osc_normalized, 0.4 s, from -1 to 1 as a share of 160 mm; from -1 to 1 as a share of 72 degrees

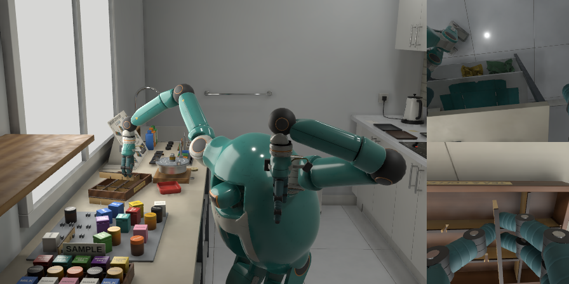R 161 -691 94, 8 2 -100, 76 64 7, 0, tips 0 -8 144, 12 7 146, -12 7 146. L 267 359 273, 0 0 -100, 76 65 0, 126, tips 0 75 145, 12 -74 147, -12 -74 147. Base. Camera 1132 1156 722, -61 -76 -23, -78 62 0

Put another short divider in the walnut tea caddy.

[-0.040, -0.037, -0.085, 0.000, 0.004, -0.034, 1.00, 0.000, 0.000, 0.000, 0.000, 0.000, 0.000, 0.000, 0.000, 0.000, 0.000, 0.000, 0.000, 0.000, 0.000, 0.000, -1.00, 0.000, 0.000, 0.000, 0.000, 0.000, 0.000, 0.000, 0.000, 0.000, 0.000, 0.000, 0.000]
